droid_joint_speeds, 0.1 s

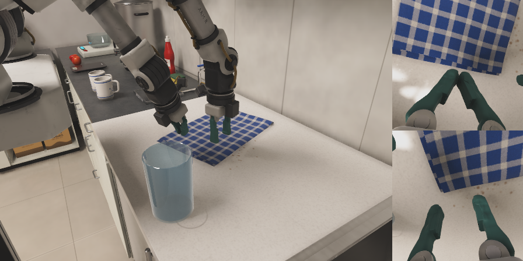R joints 5 54 8 94 -11 33 -102, 498 -169 85, 0 0 -100, 93 37 0, 40. L joints -64 56 -21 99 -18 20 88, 421 -94 86, 39 14 -91, 32 -95 -1, 0. Torso joints 850. Camera 148 -701 430, 41 79 -47, 87 -48 -5

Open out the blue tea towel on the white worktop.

[0.00, 0.00, 0.00, -0.01, 0.00, 0.01, 0.00, 0.44, 0.00, 0.00, 0.00, -0.01, 0.00, 0.01, 0.00, 1.00, -0.001]
